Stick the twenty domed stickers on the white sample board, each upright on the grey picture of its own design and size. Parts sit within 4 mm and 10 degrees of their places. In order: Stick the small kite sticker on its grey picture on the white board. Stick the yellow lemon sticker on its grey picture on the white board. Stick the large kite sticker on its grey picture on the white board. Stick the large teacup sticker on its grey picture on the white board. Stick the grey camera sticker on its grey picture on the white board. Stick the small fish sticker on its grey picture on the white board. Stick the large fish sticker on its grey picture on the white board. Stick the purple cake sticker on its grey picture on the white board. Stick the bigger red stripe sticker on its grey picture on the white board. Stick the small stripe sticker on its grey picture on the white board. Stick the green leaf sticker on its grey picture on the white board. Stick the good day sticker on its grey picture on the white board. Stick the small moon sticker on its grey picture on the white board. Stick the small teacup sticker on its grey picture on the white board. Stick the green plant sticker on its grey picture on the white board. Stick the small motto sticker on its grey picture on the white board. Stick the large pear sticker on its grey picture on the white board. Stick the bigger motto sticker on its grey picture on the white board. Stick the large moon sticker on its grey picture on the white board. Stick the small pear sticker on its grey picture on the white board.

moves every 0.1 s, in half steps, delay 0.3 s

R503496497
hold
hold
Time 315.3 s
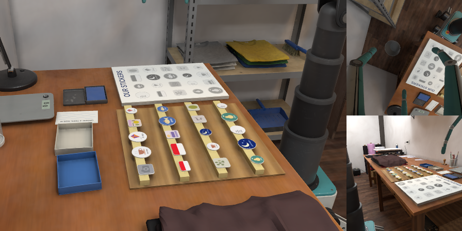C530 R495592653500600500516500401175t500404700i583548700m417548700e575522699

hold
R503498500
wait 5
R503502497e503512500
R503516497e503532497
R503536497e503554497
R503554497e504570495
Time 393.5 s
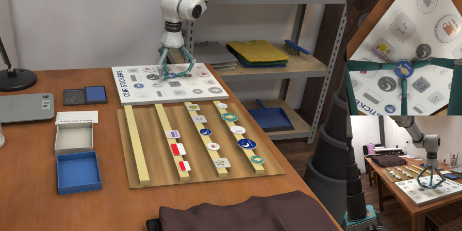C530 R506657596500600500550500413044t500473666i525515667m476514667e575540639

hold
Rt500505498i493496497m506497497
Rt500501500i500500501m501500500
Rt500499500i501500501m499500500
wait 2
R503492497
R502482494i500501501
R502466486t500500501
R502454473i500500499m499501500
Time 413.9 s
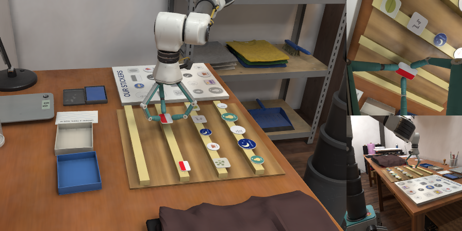C530 R502648505500600499523499403035t500478665i522511667m478511667e544566585

R457496631i494499498e520464572
R459498633501498498500i494498497m506498497e523462569
R456496633t500501500m506498498
R456496633502498501500t500499501i496499499m504500499
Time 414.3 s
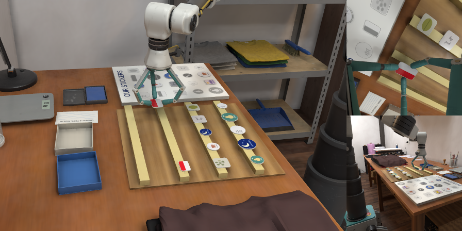C530 R495648525500600500524500403035t500478666i522511667m478511667e548562600

R457496631t500498501i497501499m503501499
R457496631502498501500
R457498631500498500500m503500499
R457500631
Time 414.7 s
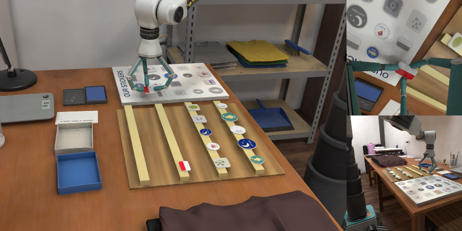C530 R488648548500600500525500403034t500479665i522510667m478510667e552556611

R458506627500498500500t500501500i496499499m504499499
R464518614i495499498m505499498
R472530589502498501500t500502499i495498498
R481536560502498501500i494498498m506498498
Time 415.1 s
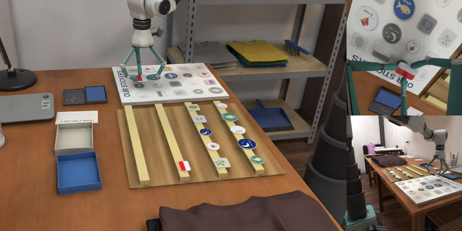C530 R479648573500600500526500403036t500477666i522512667m478511667e556552618

R492534535
R497526516i495499498m505499498
R500516506t500498501i496500499m503500499e494504492
R502508501i497500499
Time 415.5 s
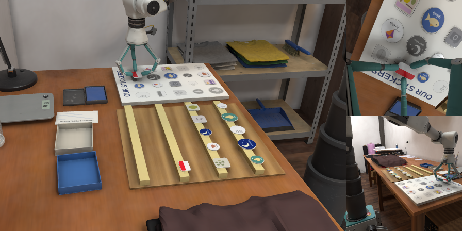C530 R474654588500600500527500404034t500479665i522511667m478511667e556552619

R501502498
hold
hold
Ri497500499m503500499
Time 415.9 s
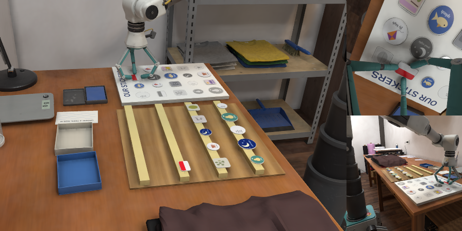C530 R473657590500600500527500404035t500477666i522511667m478511667e556553618

Rt500497501i499501500m501502500
Rt500494501i502503500m498503500
Rt500493501i504504500m496504500
Rm496503500
Rt500497501
hold
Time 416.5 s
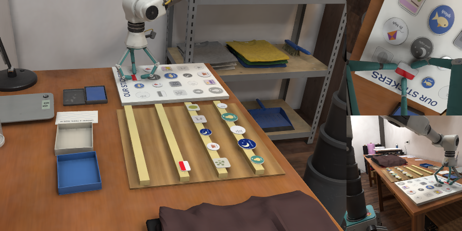C530 R473657590500600500527500404040t500473667i523513667m477513667e556553618

hold
R504490498
R504482495
R506466487
R510454472
R518450447
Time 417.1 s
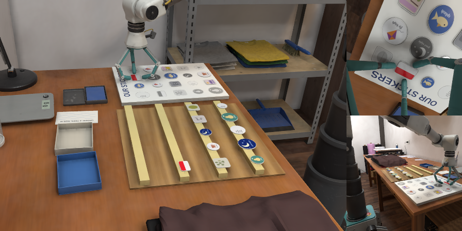C530 R473657590500600500527500404048t500469668i526515667m474515667e556553618

R526454423500502500500t500501500
R535466396
R541480380
R544490370
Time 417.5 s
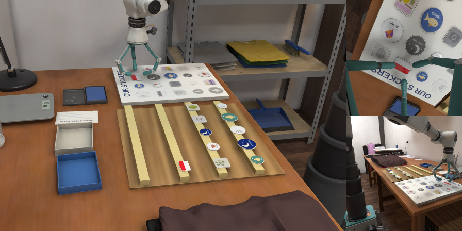C530 R475651586500600500527500404048t500469668i526515667m474515667e556550620

R547496367e478520464
R545496366500502500500e476522457
R545496366e474526450
R545498366e475528445
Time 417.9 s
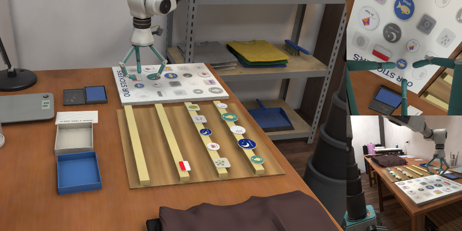C530 R481647567500600500526500404048t500470668i526515667m474515667e555552617

R545500366e474528441
R545498366498502499500
R547498367
R545496368500502500500
